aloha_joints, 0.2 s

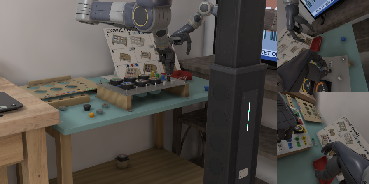R joints 80 80 -85 108 89 -61 -12, 452 -269 173, 0 0 -100, 79 62 0, 62, tips 15 8 124, 24 85 125, 6 85 125, -10 40 66, -21 39 60. L joints 9 88 -106 109 51 -51 57, 352 -114 113, 1 -1 -100, -52 85 -1, 6, tips 15 -35 125, 23 -56 126, 6 -55 125, -10 -43 56, -22 -42 51. Torso joints 573. Base. Camera -924 1022 500, 77 -58 -27, -60 -80 1
[0.158, 1.544, -1.843, 1.897, 0.885, -0.889, 1.003, 0.06, 0.015, -0.035, 0.125, 0.023, -0.056, 0.126, 0.006, -0.055, 0.125, -0.010, -0.043, 0.056, -0.022, -0.042, 0.051, 1.389, 1.394, -1.490, 1.884, 1.552, -1.064, -0.215, 0.65, 0.015, 0.008, 0.124, 0.024, 0.085, 0.125, 0.006, 0.085, 0.125, -0.010, 0.040, 0.066, -0.021, 0.039, 0.060, 0.573, 0.000, 0.000, 0.000]

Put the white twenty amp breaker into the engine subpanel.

[0.163, 1.524, -1.855, 1.898, 0.851, -0.885, 1.014, 0.00, 0.016, -0.047, 0.121, 0.022, -0.049, 0.123, 0.006, -0.049, 0.122, -0.010, -0.043, 0.056, -0.022, -0.042, 0.050, 1.389, 1.394, -1.490, 1.884, 1.552, -1.064, -0.215, 0.65, 0.015, 0.008, 0.124, 0.024, 0.086, 0.125, 0.006, 0.085, 0.125, -0.010, 0.041, 0.065, -0.021, 0.039, 0.060, 0.573, 0.000, 0.000, 0.000]
